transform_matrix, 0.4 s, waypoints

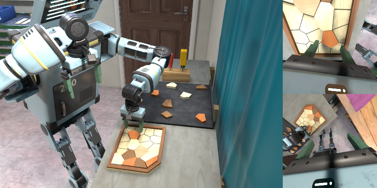R 399 -167 447, 0 0 -100, 0 -100 0, 110. L 373 90 66, 0 -1 -100, -96 -27 0, 70. Base. Camera 998 -584 877, -54 64 -55, 78 63 -3
right matrix: 1.000 -0.001 0.002 0.399 -0.001 -1.000 0.004 -0.167 0.002 -0.004 -1.000 0.447; gripper: 0.110
left matrix: 0.273 -0.962 0.000 0.373 -0.962 -0.273 -0.007 0.090 0.007 0.002 -1.000 0.066; gripper: 0.070
base: 0.000 0.000 0.000

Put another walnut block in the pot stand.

right matrix: 1.000 -0.001 0.001 0.399 -0.001 -1.000 0.004 -0.167 0.001 -0.004 -1.000 0.447
left matrix: 0.435 -0.900 -0.008 0.387 -0.900 -0.435 0.001 0.231 -0.004 0.006 -1.000 0.078; gripper: 0.078
